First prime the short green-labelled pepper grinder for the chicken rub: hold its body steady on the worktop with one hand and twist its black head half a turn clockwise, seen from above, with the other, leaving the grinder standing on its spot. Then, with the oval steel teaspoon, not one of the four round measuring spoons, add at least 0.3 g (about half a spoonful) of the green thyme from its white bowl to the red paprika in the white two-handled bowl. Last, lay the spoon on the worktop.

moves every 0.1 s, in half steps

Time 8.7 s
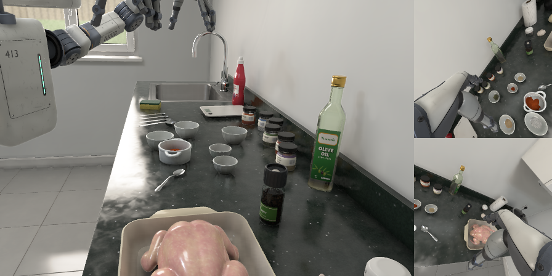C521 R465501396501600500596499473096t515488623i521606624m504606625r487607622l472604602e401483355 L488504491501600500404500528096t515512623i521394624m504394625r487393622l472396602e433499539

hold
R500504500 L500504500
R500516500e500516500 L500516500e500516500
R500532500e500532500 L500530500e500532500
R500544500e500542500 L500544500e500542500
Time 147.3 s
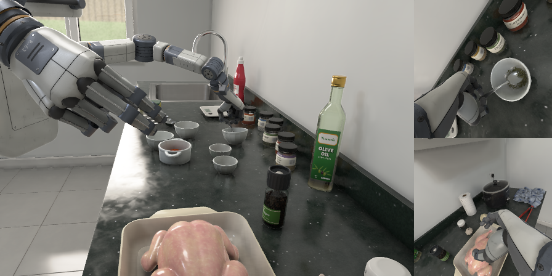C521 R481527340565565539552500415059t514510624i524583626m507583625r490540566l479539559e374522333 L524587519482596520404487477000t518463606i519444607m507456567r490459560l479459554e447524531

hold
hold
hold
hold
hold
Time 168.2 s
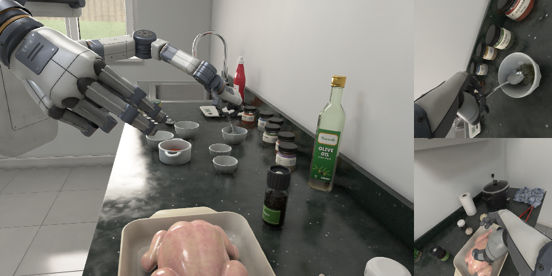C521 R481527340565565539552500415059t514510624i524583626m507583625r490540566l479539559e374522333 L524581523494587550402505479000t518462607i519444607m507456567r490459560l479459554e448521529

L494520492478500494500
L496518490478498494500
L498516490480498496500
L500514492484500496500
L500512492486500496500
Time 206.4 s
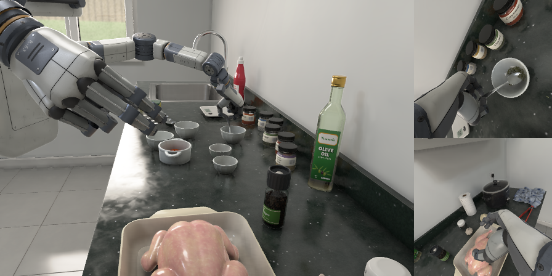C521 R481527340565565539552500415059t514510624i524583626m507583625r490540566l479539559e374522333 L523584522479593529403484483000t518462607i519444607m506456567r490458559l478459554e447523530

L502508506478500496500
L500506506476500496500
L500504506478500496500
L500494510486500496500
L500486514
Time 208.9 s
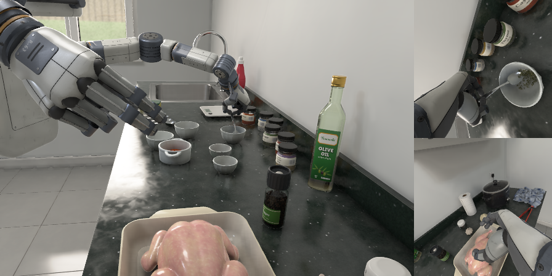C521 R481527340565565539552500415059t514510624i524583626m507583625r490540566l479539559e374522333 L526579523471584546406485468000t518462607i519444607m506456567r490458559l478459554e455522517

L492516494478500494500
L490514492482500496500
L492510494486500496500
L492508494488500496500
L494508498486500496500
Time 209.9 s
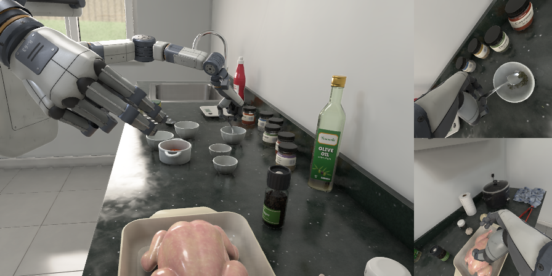C521 R481527340565565539552500415059t514510624i524583626m507583625r490540566l479539559e374522333 L523585521480597515405484474000t518462607i519444607m506456567r490458559l478459554e447525531

L494496510484500494500
L494488514492500498500
L496490510
hold
hold
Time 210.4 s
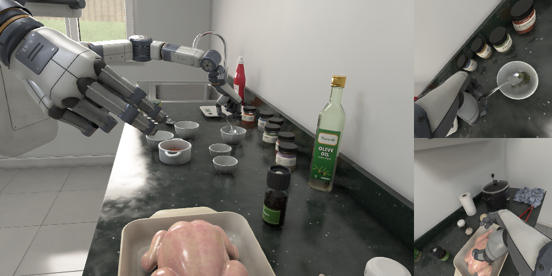C521 R481527340565565539552500415059t514510624i524583626m507583625r490540566l479539559e374522333 L522583523481598509405484475000t518462607i519444607m506456567r490458559l478459554e443525535

hold
hold
hold
hold
hold
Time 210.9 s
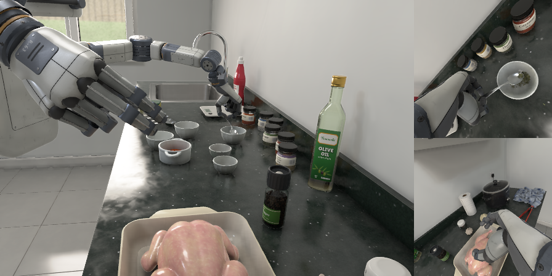C521 R481527340565565539552500415059t514510624i524583626m507583625r490540566l479539559e374522333 L522583523481598509405484475000t518462607i519444607m506456567r490458559l478459554e443525535

hold
hold
hold
hold
hold
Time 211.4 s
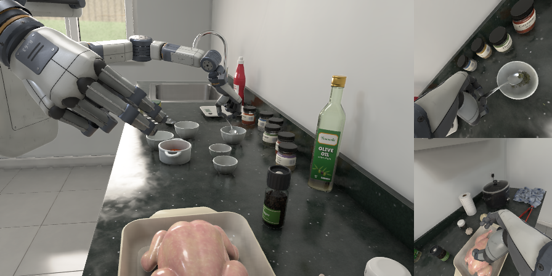C521 R481527340565565539552500415059t514510624i524583626m507583625r490540566l479539559e374522333 L522583523481598509405484475000t518462607i519444607m506456567r490458559l478459554e443525535

hold
hold
hold
hold
hold
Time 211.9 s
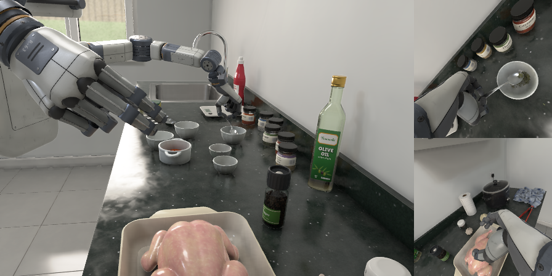C521 R481527340565565539552500415059t514510624i524583626m507583625r490540566l479539559e374522333 L522583523481598509405484475000t518462607i519444607m506456567r490458559l478459554e443525535

hold
hold
hold
hold
hold
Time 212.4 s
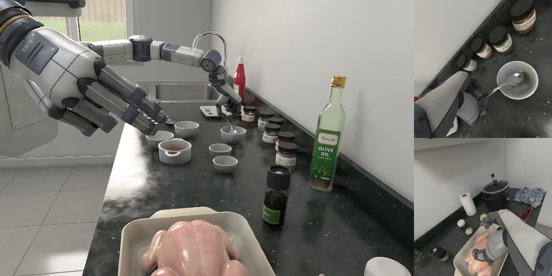C521 R481527340565565539552500415059t514510624i524583626m507583625r490540566l479539559e374522333 L522583523481598509405484475000t518462607i519444607m506456567r490458559l478459554e443525535

hold
hold
hold
hold
hold
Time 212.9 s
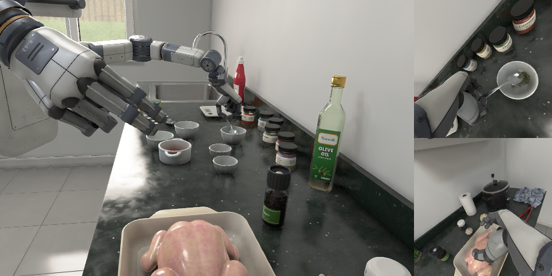C521 R481527340565565539552500415059t514510624i524583626m507583625r490540566l479539559e374522333 L522583523481598509405484475000t518462607i519444607m506456567r490458559l478459554e443525535

hold
hold
hold
hold
hold
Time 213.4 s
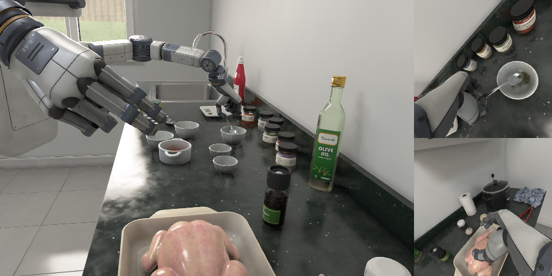C521 R481527340565565539552500415059t514510624i524583626m507583625r490540566l479539559e374522333 L522583523481598509405484475000t518462607i519444607m506456567r490458559l478459554e443525535

hold
hold
hold
hold
hold
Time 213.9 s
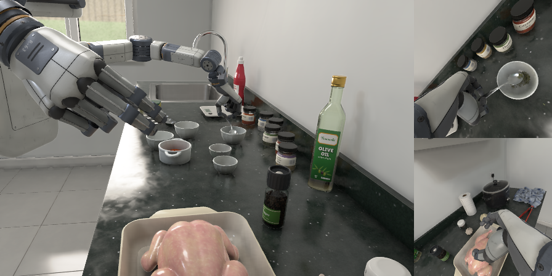C521 R481527340565565539552500415059t514510624i524583626m507583625r490540566l479539559e374522333 L522583523481598509405484475000t518462607i519444607m506456567r490458559l478459554e443525535

hold
hold
hold
hold
hold
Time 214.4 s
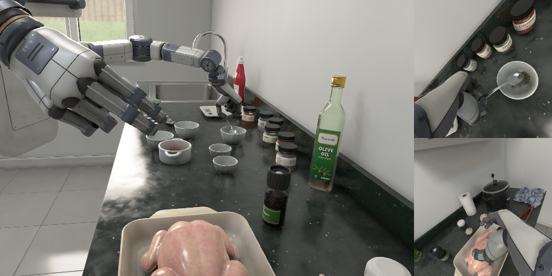C521 R481527340565565539552500415059t514510624i524583626m507583625r490540566l479539559e374522333 L522583523481598509405484475000t518462607i519444607m506456567r490458559l478459554e443525535

hold
hold
hold
hold
hold
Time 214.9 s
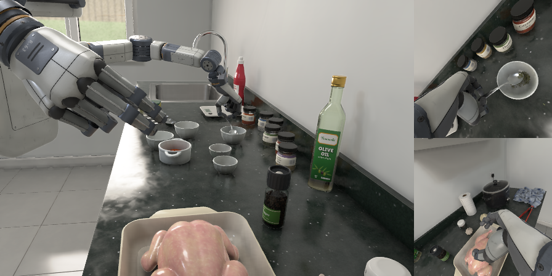C521 R481527340565565539552500415059t514510624i524583626m507583625r490540566l479539559e374522333 L522583523481598509405484475000t518462607i519444607m506456567r490458559l478459554e443525535

hold
hold
hold
hold
hold
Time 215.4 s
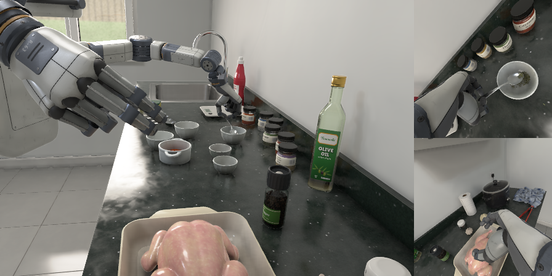C521 R481527340565565539552500415059t514510624i524583626m507583625r490540566l479539559e374522333 L522583523481598509405484475000t518462607i519444607m506456567r490458559l478459554e443525535

hold
hold
hold
hold
hold
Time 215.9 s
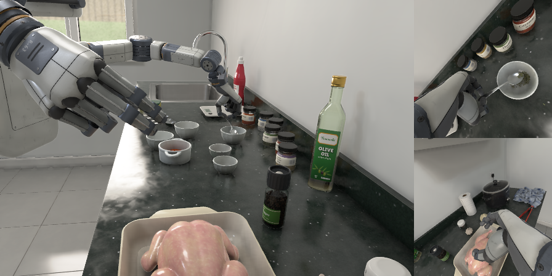C521 R481527340565565539552500415059t514510624i524583626m507583625r490540566l479539559e374522333 L522583523481598509405484475000t518462607i519444607m506456567r490458559l478459554e443525535

hold
hold
hold
hold
hold
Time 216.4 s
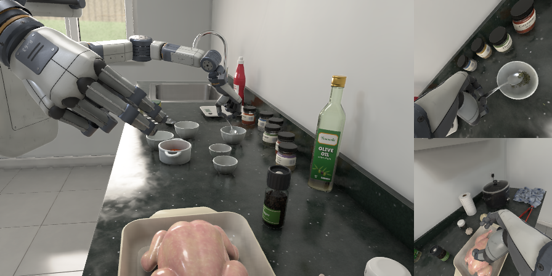C521 R481527340565565539552500415059t514510624i524583626m507583625r490540566l479539559e374522333 L522583523481598509405484475000t518462607i519444607m506456567r490458559l478459554e443525535

hold
hold
hold
hold
hold
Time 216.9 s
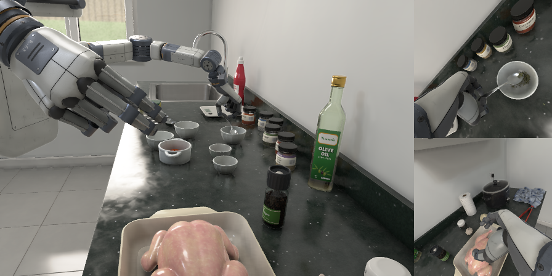C521 R481527340565565539552500415059t514510624i524583626m507583625r490540566l479539559e374522333 L522583523481598509405484475000t518462607i519444607m506456567r490458559l478459554e443525535

hold
hold
hold
hold
hold
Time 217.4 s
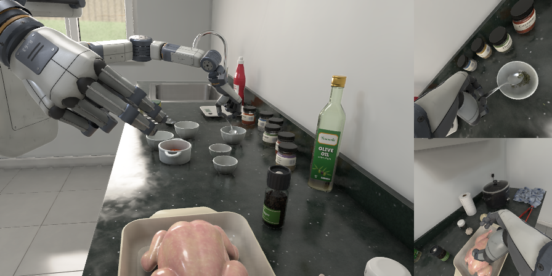C521 R481527340565565539552500415059t514510624i524583626m507583625r490540566l479539559e374522333 L522583523481598509405484475000t518462607i519444607m506456567r490458559l478459554e443525535

hold
L500490500510502502500
L500482500522504506500
L500482498526504508500
L500484498526504508500
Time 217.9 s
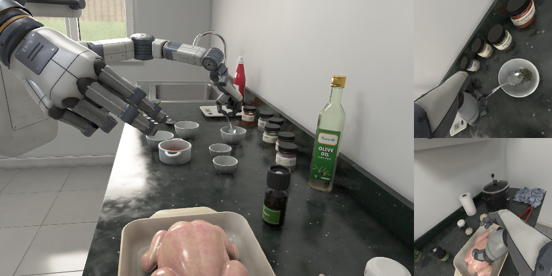C521 R481527340565565539552500415059t514510624i524583626m507583625r490540566l479539559e374522333 L522580523478594525405484475000t518462607i519444607m506456567r490458559l478459554e446523532

L500488496526504508500
L500490494528504508500e518486472
L502492494528506506500e518486472
L502496492526506506500
L500504492518502504500
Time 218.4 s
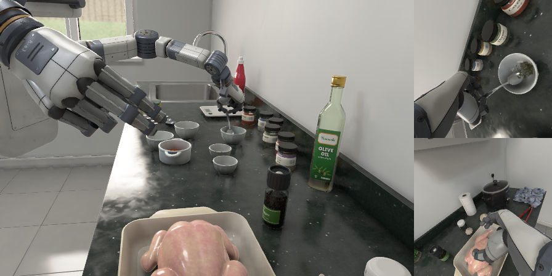C521 R481527340565565539552500415059t514510624i524583626m507583625r490540566l479539559e374522333 L522578522474584548404485475000t518462607i519444607m506456567r490458559l478459554e451521525

L502510492508500502500
L502514494494500500500
L502516494484500496500
L504514496482500496500
L504512494484500496500
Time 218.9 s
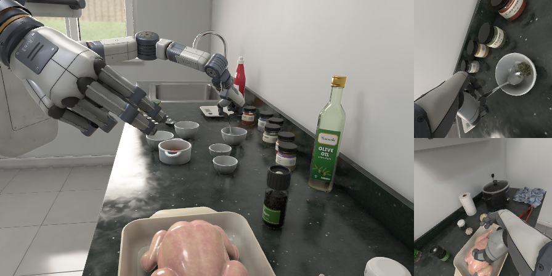C521 R481527340565565539552500415059t514510624i524583626m507583625r490540566l479539559e374522333 L523581521475588540404484476000t517462607i519444607m506456567r490458559l478459554e451522525

L504512492486500496500
L502510492486500496500
L502510498484500496500
L500508502482500496500
L500506504480500496500
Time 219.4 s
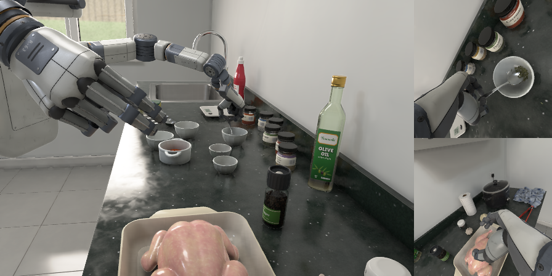C521 R481527340565565539552500415059t514510624i524583626m507583625r490540566l479539559e374522333 L523584519478594526404484479000t517462607i519444607m506456567r490458559l478459554e449524528

L500506504478500496500
L498506506476500494500
L498506506474500494500
L496502512478500496500
L496496516484500496500
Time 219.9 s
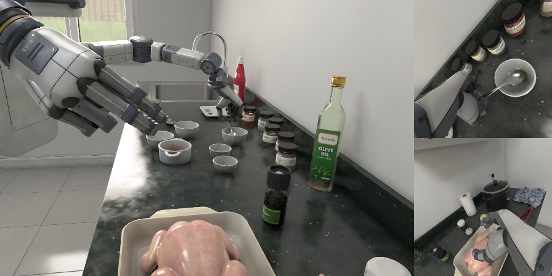C521 R481527340565565539552500415059t514510624i524583626m507583625r490540566l479539559e374522333 L523585521483598506403484482000t517462607i519444607m506456567r490458559l478459554e444526535

L498494512490500498500
hold
hold
hold
hold
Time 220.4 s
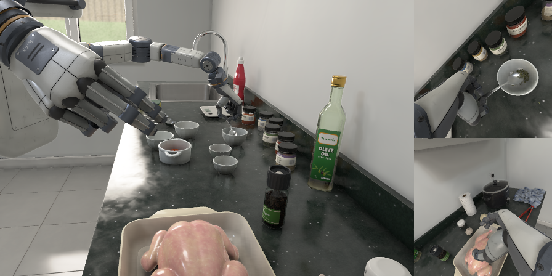C521 R481527340565565539552500415059t514510624i524583626m507583625r490540566l479539559e374522333 L523585522483598503403484483000t517462607i519444607m506456567r490458559l478459554e442526536

hold
L500500500
L496496500510500490500
L492486498524500476500
L494480494532502476500
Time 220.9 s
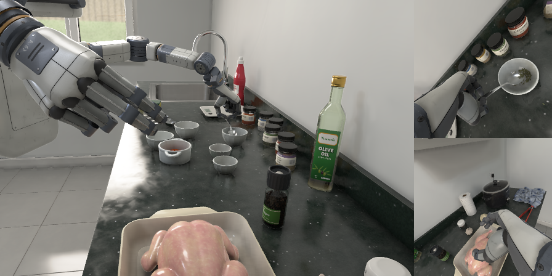C521 R481527340565565539552500415059t514510624i524583626m507583625r490540566l479539559e374522333 L522583522494599514402497482000t517462607i519444607m506456567r490458559l478459554e440526539

L500482492532502490500
L504486492530500502500
L504488492528500506500
L504490490528500506500
L504494488528500508500t500497498
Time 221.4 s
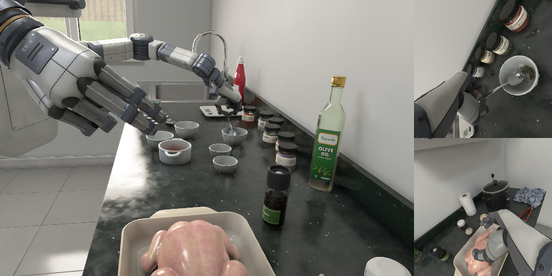C521 R481527340565565539552500415059t514510624i524583626m507583625r490540566l479539559e374522333 L523579520493591541402501482000t517462607i519444607m506456567r490458559l478459554e444524534

L504500488522500506500
L504506492514500504500
L502510492502500500500
L502512492492500498500
L504512492486500496500
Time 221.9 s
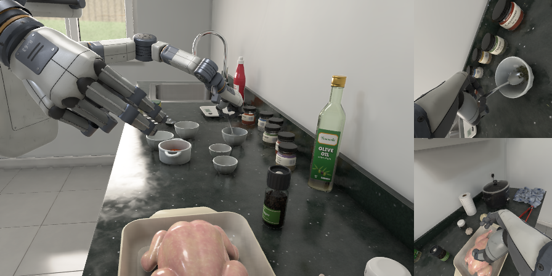C521 R481527340565565539552500415059t514510624i524583626m507583625r490540566l479539559e374522333 L524581518492589545402500482000t517462606i519444607m506456567r490458559l478459554e448524529

L504512490484500496500
L504512492484500498500
L504510498484500496500
L502508504482500496500
L500506504480500496500
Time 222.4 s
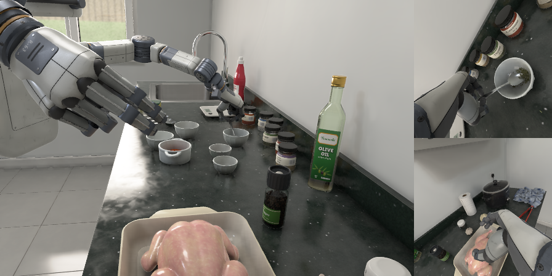C521 R481527340565565539552500415059t514510624i524583626m507583625r490540566l479539559e374522333 L525584516495595530402500482000t517462606i519444607m506456567r490458559l478459554e446525532

L498506504478500494500
L498506504476500494500
L498504508474500494500
L496500518476500494500
L496498518482500496500
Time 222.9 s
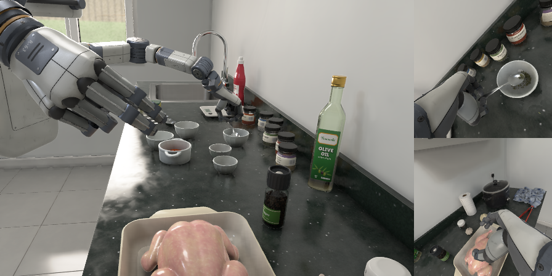C521 R481527340565565539552500415059t514510624i524583626m507583625r490540566l479539559e374522333 L524585518500600509402501482000t517462606i519444607m506456567r490458559l478459554e440527539

hold
hold
hold
hold
hold
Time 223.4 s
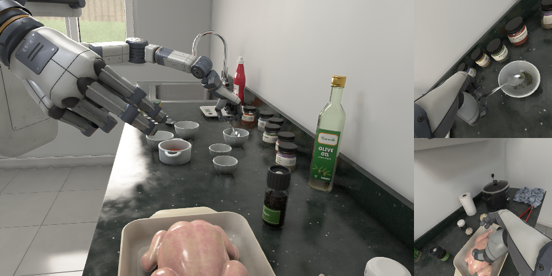C521 R481527340565565539552500415059t514510624i524583626m507583625r490540566l479539559e374522333 L524585519500600507402501482000t517462606i519444607m506456567r490458559l478459554e438527540

hold
L500494500
L500486502
L496474500500502500500
L490468496
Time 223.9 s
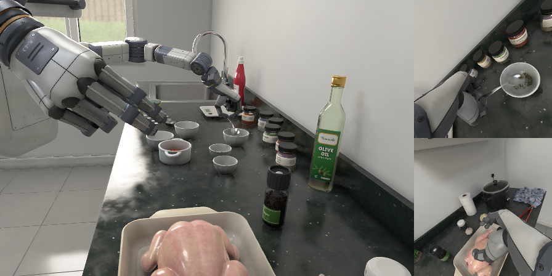C521 R481527340565565539552500415059t514510624i524583626m507583625r490540566l479539559e374522333 L524581519500600507402501483000t517462606i519444607m506456567r490458559l478459554e438527540

L476472482500506502500
L460480468500512504500
L446488459502516506500
L435494451502518508500
L433496447500520508500
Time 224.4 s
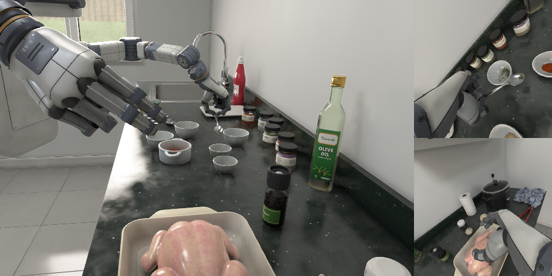C521 R481527340565565539552500415059t514510624i524583626m507583625r490540566l479539559e374522333 L512577510497600509400498494000t517462606i519444607m506456567r490458559l478459554e433526544

L431496447500520508500
L431496449502518506500e484496508
L433496447502518506500e488492506
L435496449500518508500
L439498453500518508500
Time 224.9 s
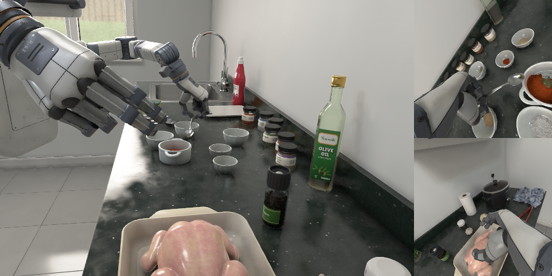C521 R481527340565565539552500415059t514510624i524583626m507583625r490540566l479539559e374522333 L491576495493599511401492513000t517462606i519444607m506456567r490458559l478459554e428526547

L456498467500514506500
L472498478500508504500
hold
L498500496
L500500500
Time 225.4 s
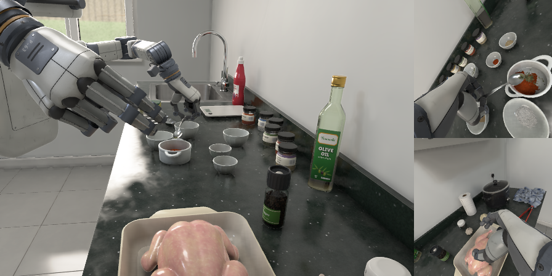C521 R481527340565565539552500415059t514510624i524583626m507583625r490540566l479539559e374522333 L486576490492599512402490518000t517462606i519444607m506456567r490458559l478459554e428526547

hold
hold
hold
L500496496508500498500
L498492490520500496500
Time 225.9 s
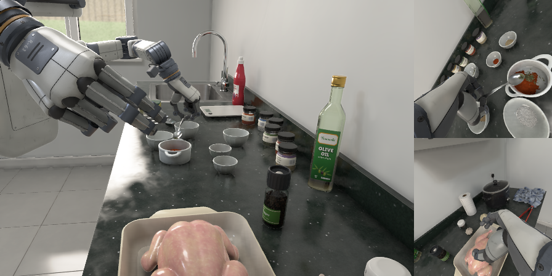C521 R481527340565565539552500415059t514510624i524583626m507583625r490540566l479539559e374522333 L486575490493598516402490518000t517462606i519444607m506456567r490458559l478459554e429525546

L496484480536502494500
L496478474550502491500
L496476466558500489500
L494478460564500487500e587450389
L491480456560500489500e573446373
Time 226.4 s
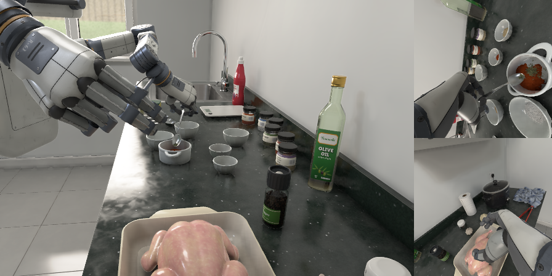C521 R482527340565565539552500415059t514510624i524583626m507583625r490540566l479539559e374522333 L484569483501579562401491513000t517462606i519444607m506456567r490458559l478459554e448516527

L491480454556500489500e554446365
L491484454554500489500e536450362
L491486456552502491500e518458360
L491486456548502491500e504470368
L494488458544502491500e493480376
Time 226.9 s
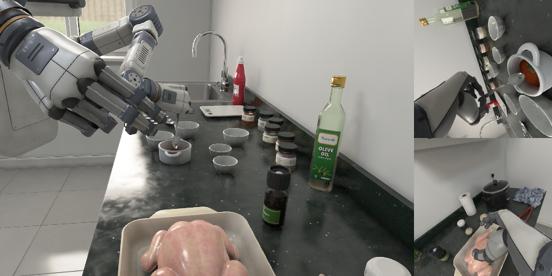C521 R481527340565565539552500415059t514510624i524583626m507583625r490540566l479539559e374522333 L482564473507541591401495510000t517462606i519444607m506456567r490458559l478459554e457504490

L496490466536500492500e485484396
L496490476526500494500e485490428
L498490494506500500500e490486480
L502488512486500504500
L508482532468500506500
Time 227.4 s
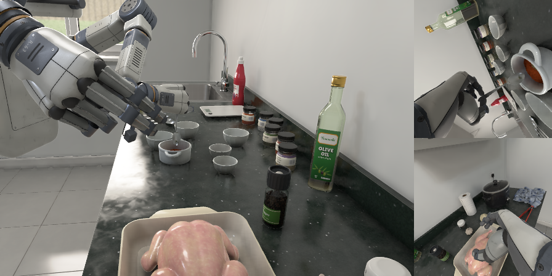C521 R481527340565565539552500415059t514510624i524583626m507583625r490540566l479539559e374522333 L482560471507534594401496509000t517462606i519444607m506456567r490458559l478459554e454499477

L515478548454498509500
L527482560450494507500
L541490568454488503500
L555500571464482498500
L567508573472476494500
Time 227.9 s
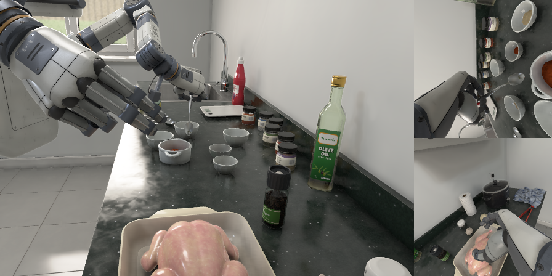C521 R481527340565565539552500415059t514510624i524583626m507583625r490540566l479539559e374522333 L493558488497568573400496500000t517462606i519444607m506456567r490458559l478459554e449496509

L575514575476474492500e497544564
L577516577478474492500e503558556
L577518579480472492500e503556544
L577518579480472492500e504552530
L569516569482476494500e506540516
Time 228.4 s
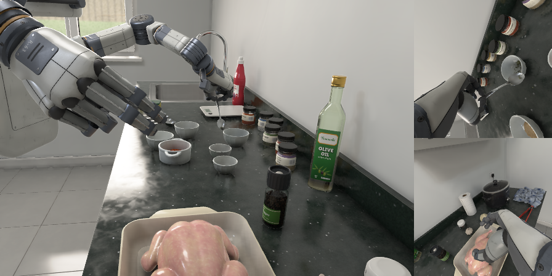C521 R481527340565565539552500415059t514510624i524583626m507583625r490540566l479539559e374522333 L513563508485582555403499475000t517462606i519444607m506456567r490458559l478459554e449509523

L557512557486480494500
L540508540490486494500
L526506524492492496500
L514504510
hold
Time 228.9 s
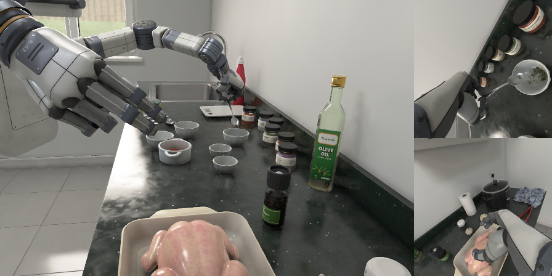C521 R481527340565565539552500415059t514510624i524583626m507583625r490540566l479539559e374522333 L521565516482587547406499466000t517462606i519444607m506456567r490458559l478459554e450513523

hold
hold
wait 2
L500500496508500500500
L502500490516500504500
L506504482526500508500
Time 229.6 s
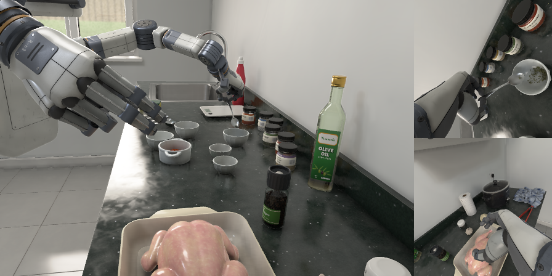C521 R481527340565565539552500415059t514510624i524583626m507583625r490540566l479539559e374522333 L521565515482584552406501466000t517462606i519444607m506456567r490458559l478459554e452513521

L506508478536502510500
L506514480540502512500
L506522486538502514500e527532442
L502524496530500512500e518536462
L498520506520500508500e510522478
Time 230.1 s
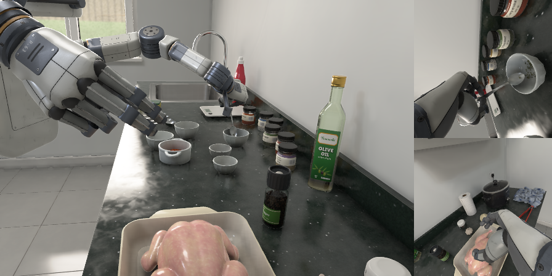C521 R482527340565565539552500415059t514510624i524583626m507583625r490540566l479539559e374522333 L522569512475560576406502467000t517462606i519444607m506456567r490458559l478459554e459518505

L496510512
L494504518
L494502520500500500500
L494502522
L494500520
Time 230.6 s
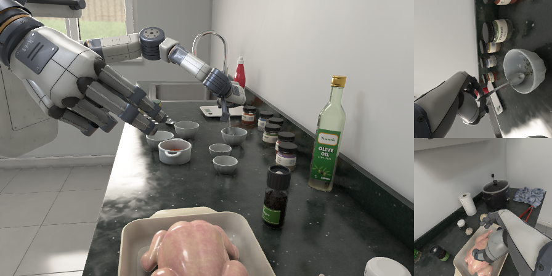C521 R481527340565565539552500415059t514510624i524583626m507583625r490540566l479539559e374522333 L521570516474556578406502467000t517462606i519444607m506456567r490458559l478459554e458519508

L492500518
L494500514
L498500510
hold
hold
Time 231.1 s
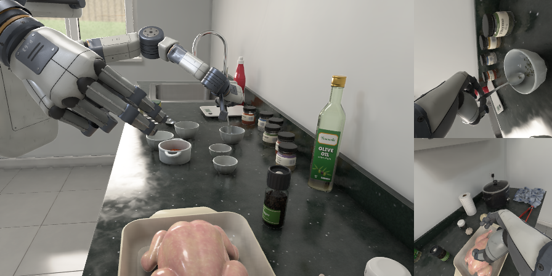C521 R481527340565565539552500415059t514510624i524583626m507583625r490540566l479539559e374522333 L520570520474556578406502467000t517462606i519444607m506456567r490458559l478459554e457518511

hold
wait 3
L484504490496480500500
L470508480492462500500
L472510484490472498500
L482512494488490494500
